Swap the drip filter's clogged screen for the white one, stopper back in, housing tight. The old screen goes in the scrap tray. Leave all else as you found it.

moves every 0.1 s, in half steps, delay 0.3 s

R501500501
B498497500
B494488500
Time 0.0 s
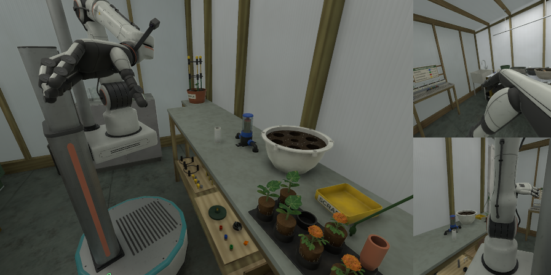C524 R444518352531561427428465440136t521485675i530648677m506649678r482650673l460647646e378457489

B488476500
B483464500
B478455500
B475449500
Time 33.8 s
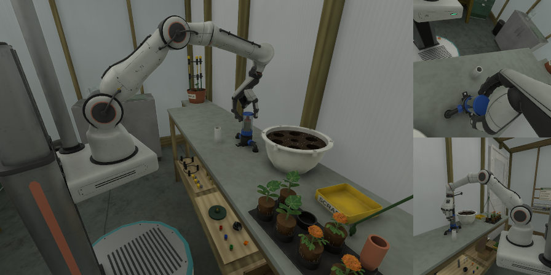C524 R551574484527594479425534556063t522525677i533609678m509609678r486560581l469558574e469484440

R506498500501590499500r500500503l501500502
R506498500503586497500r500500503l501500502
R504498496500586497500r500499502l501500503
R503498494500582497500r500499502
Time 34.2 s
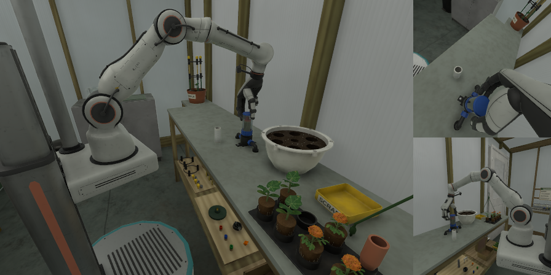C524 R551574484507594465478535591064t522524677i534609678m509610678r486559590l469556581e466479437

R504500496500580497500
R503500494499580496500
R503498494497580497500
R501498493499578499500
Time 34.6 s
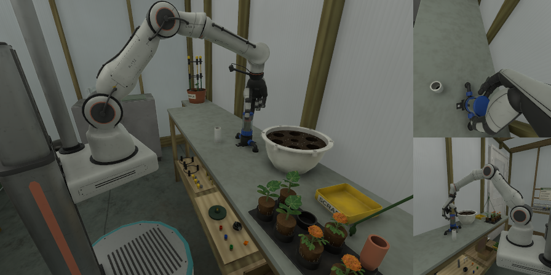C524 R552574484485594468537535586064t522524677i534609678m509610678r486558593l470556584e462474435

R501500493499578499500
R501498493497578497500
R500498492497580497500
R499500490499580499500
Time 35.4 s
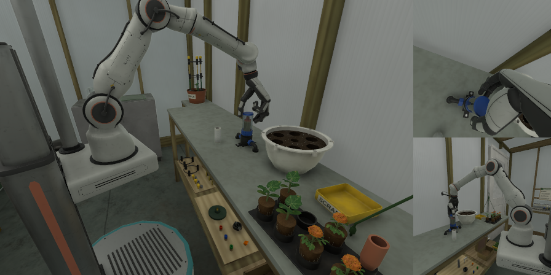C524 R552574483466594503594535496064t522524677i534609678m509610678r486557594l470556584e454469435

R490500493496610501500
R490500493496612501500
R489500494497614503500
R489500497497614503500
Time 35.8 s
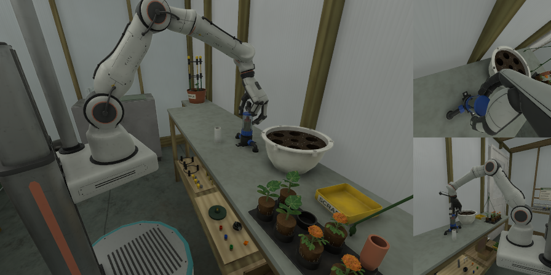C524 R552574483475594525568535435064t522524677i534609678m509610678r486557594l470556584e455471438

R489502500497614503500
R489502503499614501500
R490500501500614503500
R492500503500614503500
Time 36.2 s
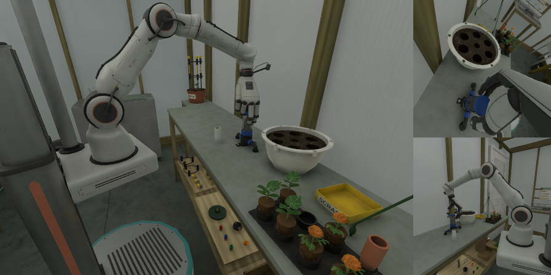C524 R552574483503594535495535406064t522524677i534609678m509610678r486557594l470556584e460476442

R493500504500610503500
R494500506501594501500
R496498504501574501500
R496500501501546501500
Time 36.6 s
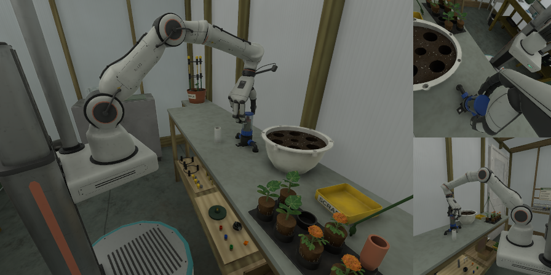C524 R551574483528594521426535443064t522524677i534609678m509610678r486557594l470556584e466482444

R497500500501518501500
hold
hold
R499498499501496499500t500504500i500496500m500496500
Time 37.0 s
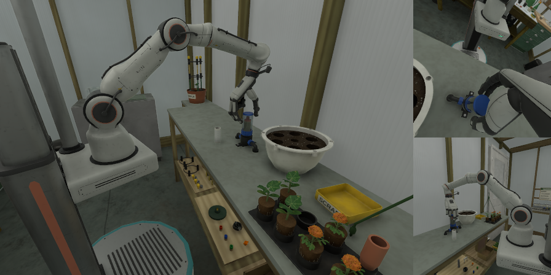C524 R551574483534594502406534492064t522524677i534609678m509610678r486557594l470556584e469485444

R500498497501494499500t500506500i500494500m500494500
R499498499501494499500i500494500
R499498499500494500500t500505500i500494500m500494500
R500498497500482500500t500501499i500498499m500499499
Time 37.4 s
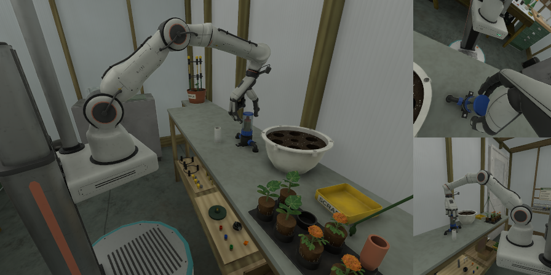C524 R551574483534594503406534492062t522525677i534608678m509609678r486557594l470556584e469485443

R499498496500468500500t500508498i499495499m500496498r500500498l500500499
R500498494500448500500t500516496i499492498m500493497r500500496l500500496
R501498493500428500500t500520496i499489498m500490497r500500496l501500496
R503496492501406499500m500491498r500500496l501501496
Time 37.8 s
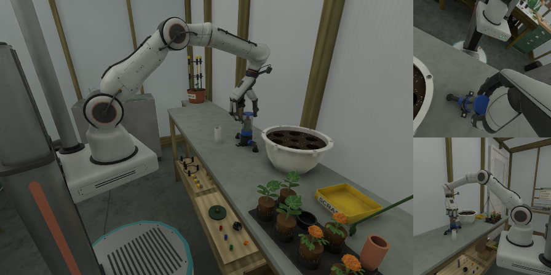C524 R551574483534594506407534485053t522529677i534604679m509604679r486557594l470556584e469484443

R506496492501394499500i499489498r500500496l501501496
R507496493500390497500r500500496
R508496494500386497500r500501496l500501497
R510496496500386497500r500501496l500501497
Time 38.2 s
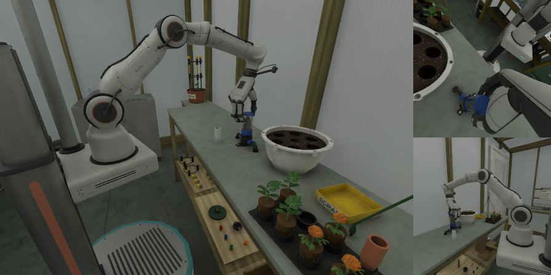C524 R551574483526594523427534441051t522531676i534603678m509603677r486557589l470556580e466482444

R510496499501388499500
R510496501503388497500t502519496r499501496l500501497
R508498503503390497500
R507496504504392499500
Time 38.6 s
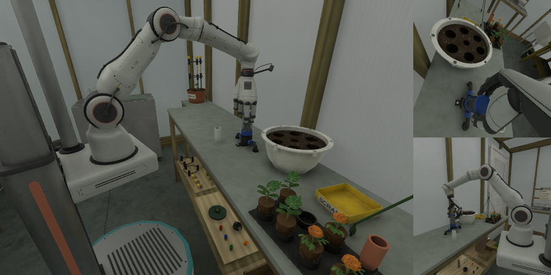C524 R551574483500594534496534406051t521531676i534603678m508603677r486558584l470558576e461477443

R506496506504396499500m500491498r500502499l500501499
R504498507504402499500
R501496507506408500500
R501496507506416500500t503519496r499502499
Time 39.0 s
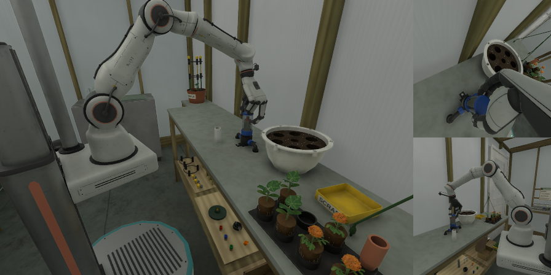C524 R552574483474594522568534435051t521531676i534603678m508603677r486559581l469559573e456472439

R500496506504418501500
R499496507504420501500
R499496507503424503500
R493498504503424503500
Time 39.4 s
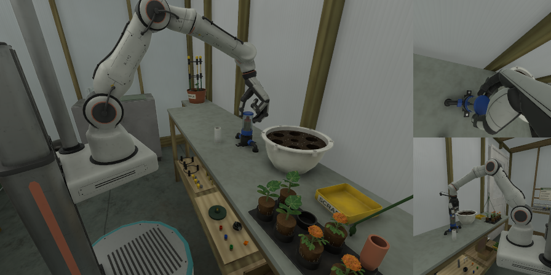C524 R552574483466594500594534494051t521530676i534602678m508602677r486560580l469560572e454470436

R492498503503424503500
R493498501503424503500
R493498501503422503500
R490498501503420503500
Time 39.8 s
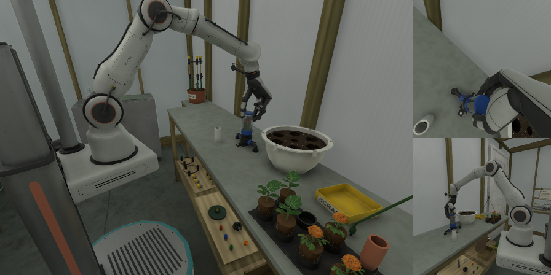C524 R552573484472594481580534549050t522531676i534603678m508602678r485561579l469560572e456471435

R489498500501418504500
R489500500501416504500
R490500499501416504500
R489498497500412503500
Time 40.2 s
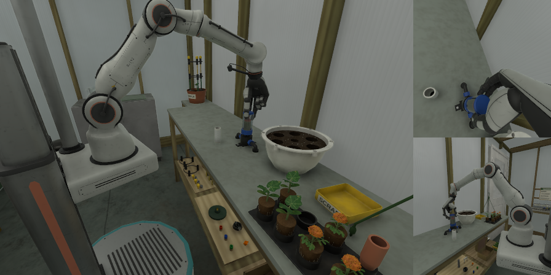C524 R552573484488594468539534586050t522531676i534603678m508602678r485561579l469560572e460473435

R489496494500410503500
R489496494500408503500
R490496493500408503500
R492496492497410503500
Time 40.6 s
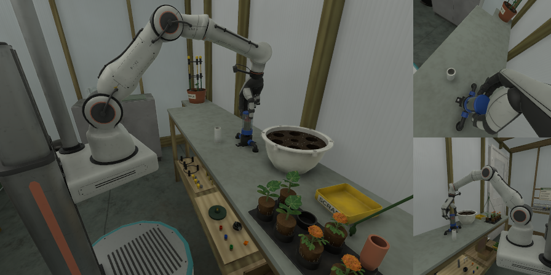C524 R552573484510594467479535591050t522531676i534603678m508603678r485561579l469560572e465478437

R494496492497426503500
R496498493497442503500
R497498494497468503500
R497498497496490501500
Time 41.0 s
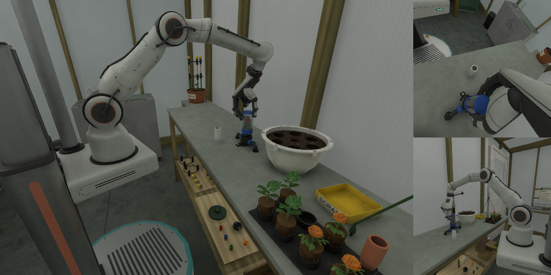C524 R551572484529594481425535557050t522531676i534603678m508603678r485561579l469560572e468482439

hold
hold
hold
hold
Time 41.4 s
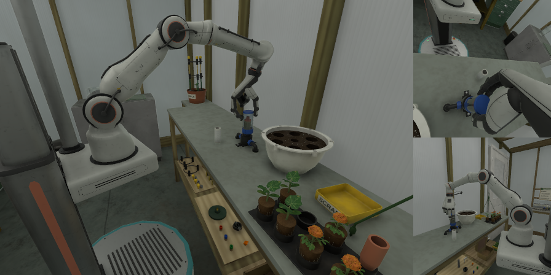C524 R551572484533594489412535533050t522531676i534603678m508602678r485561579l469560572e469483441

R496500499
hold
R496500499
hold
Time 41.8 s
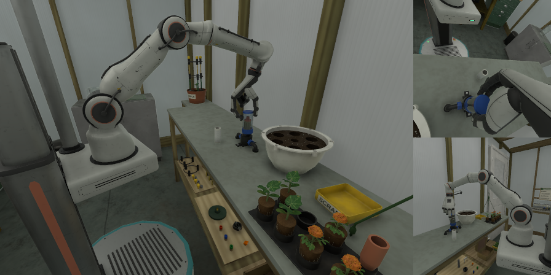C524 R551572483533594488412535533050t522531676i534602678m508602678r485561579l469560572e469484441

hold
hold
R500476497501504504500
R501452499503508508500
R503426500504518507500
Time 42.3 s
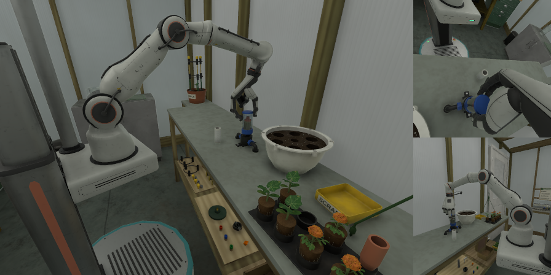C524 R551572483532594488412535533050t522531676i534603678m508602678r485561579l469560572e469483441

R500410500501530504500
R500400500500536500500
R497406506500536500500
R483430520500534500500
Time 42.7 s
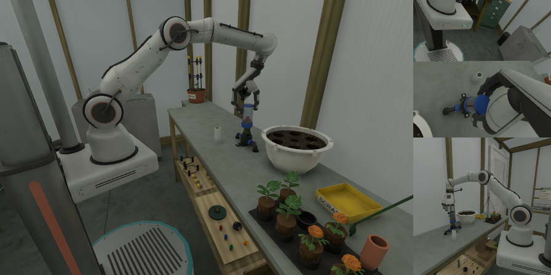C524 R551561483527595487415530542050t522531676i534603678m508603678r485561579l469560572e470484441

R469456537500532500500
R451480558500534500500
R436498572499536499500
R426504582499536499500
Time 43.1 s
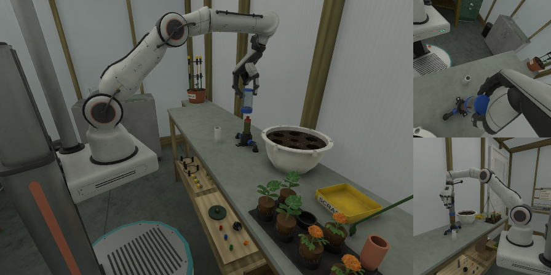C524 R549544486522596481429530564050t522531676i534603678m508602678r485561579l469560572e468482439

R426506582501536499500
R431518578503538500500
R438534571503540500500
R458564548501540499500
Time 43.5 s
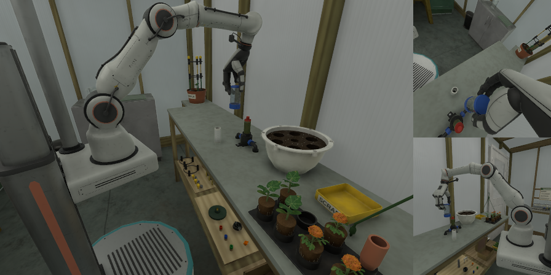C524 R535543502516595474449531580050t522531676i534603678m508603678r485561579l469560572e459475441

R476588527503542497500
R490604510504540499500
R497608503504538499500
R501608499503534497500
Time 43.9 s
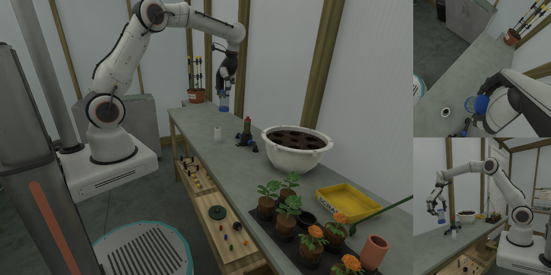C524 R524554515507595470475531592050t522531676i534603678m508603678r485561579l469560572e450470444

R501602496501532499500
R500580494501526499500
R501556496503518497500
R500526497501508496500
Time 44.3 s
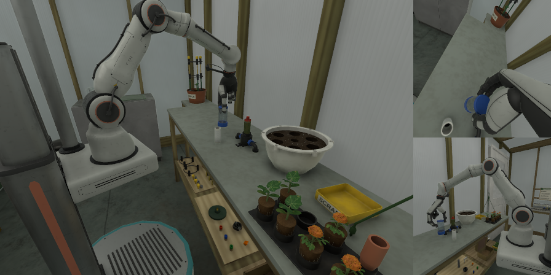C524 R523577516499595469502531595050t522531676i534603678m508603678r485561579l469560572e450470445

hold
R499500499501500499500
hold
hold
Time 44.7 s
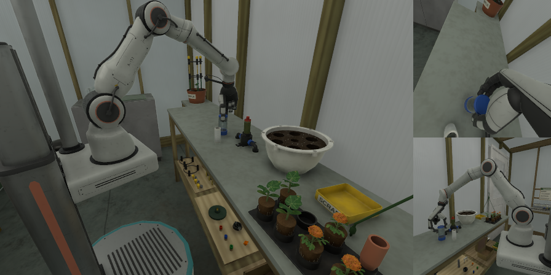C524 R523587516495595470513530594050t522531676i534603678m508603678r485561579l469560572e452472446

hold
hold
R500496497
hold
R501496499
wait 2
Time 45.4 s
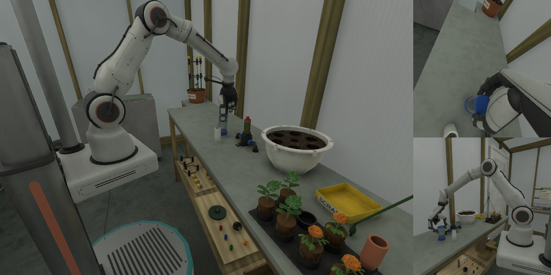C524 R523587516496595471514530595050t522531676i534603678m508603678r485561579l469560572e452472446

hold
R499500499
R499504499
R497508497
R499508499
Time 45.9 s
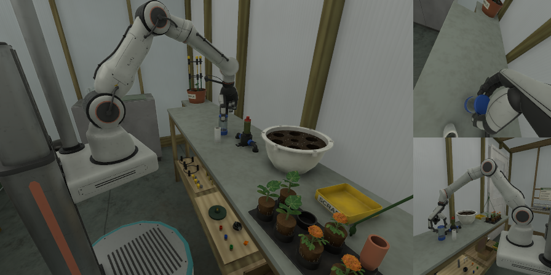C524 R523587516496595471514530595050t522531676i534603678m508603678r485561579l469560572e452472446

R500508497
R499506499
R499506499
R499498499
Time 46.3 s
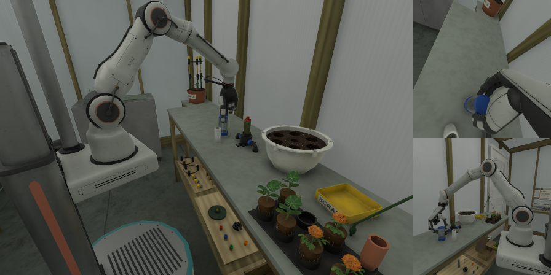C524 R523589516496595471514530594050t522531676i534603678m508603678r485561579l469560572e452472446

hold
hold
hold
hold
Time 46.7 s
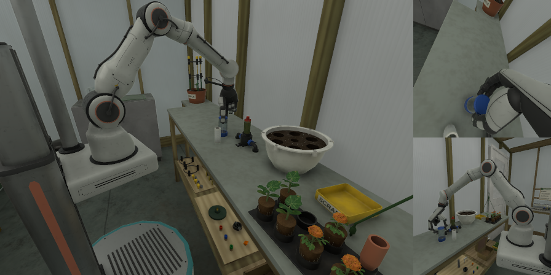C524 R523590516496595471514530595050t522531676i534602678m508602678r485561579l469560572e453473446

hold
R499498499500502500500t500512498i498492499m500494498
R499498499500504500500t500504500i500498500m500498500
R500498497500504500500t500499500i500501500m500501500
Rt500499500i500501500m500501500
Rt500499500i500502500m500502500
